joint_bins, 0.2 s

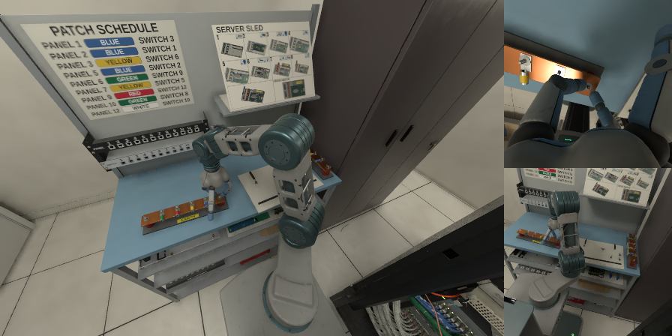R joints 34 -70 12 109 0 59 151, 481 114 82, 0 0 -100, -43 -90 0, 14, tips 0 -16 158, 124 0 138, 0 17 158, -124 0 139. Torso joints 549. Base. Camera 16 134 675, 67 -25 -70, -35 -94 0

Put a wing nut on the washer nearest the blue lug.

127 129 125 126 128 133 128 24 128 128 128 128 128 128 128 128 128 128 128 128 128 128 128 128
